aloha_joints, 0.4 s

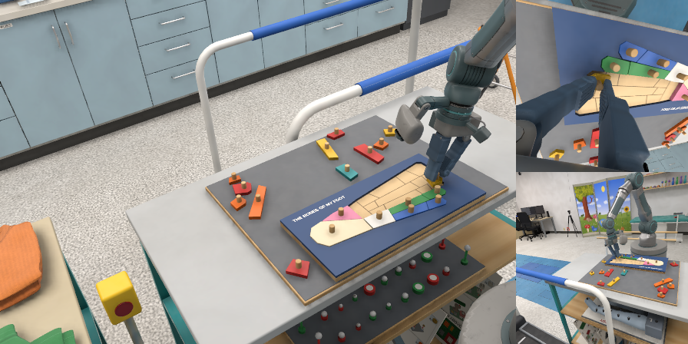R joints 27 18 121 18 47 -30, 430 -143 855, 4 23 -97, 18 96 23, 11. Torso joints 54. Base. Camera -133 571 1508, 73 -36 -58, -51 -85 -11
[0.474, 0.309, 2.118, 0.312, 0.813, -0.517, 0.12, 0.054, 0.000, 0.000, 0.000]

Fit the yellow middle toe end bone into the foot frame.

[0.478, 0.325, 2.126, 0.319, 0.791, -0.530, 0.09, 0.054, 0.000, 0.000, 0.000]
